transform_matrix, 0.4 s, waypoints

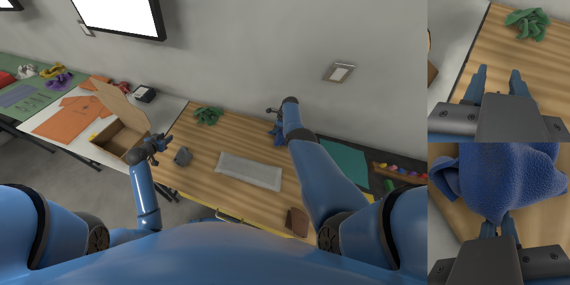R 686 -400 832, 0 -1 -100, -92 39 0, 12. L 552 252 946, 82 -22 -53, -26 -96 0, 40. Base. Head 0 56. Camera 102 0 1559, 56 0 -83, 0 -100 0
right matrix: -0.390 -0.921 0.002 0.686 -0.921 0.390 -0.009 -0.400 0.007 -0.005 -1.000 0.832; gripper: 0.012
left matrix: 0.513 -0.264 0.817 0.552 -0.144 -0.965 -0.221 0.252 0.846 -0.004 -0.533 0.946; gripper: 0.040
base: 0.000 0.000 0.000
head: 0.001 0.977

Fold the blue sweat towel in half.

right matrix: -0.385 -0.923 0.004 0.685 -0.923 0.385 -0.010 -0.400 0.008 -0.008 -1.000 0.879; gripper: 0.007
left matrix: 0.513 -0.264 0.817 0.550 -0.144 -0.965 -0.221 0.252 0.846 -0.004 -0.533 0.992
base: -0.001 0.000 0.000
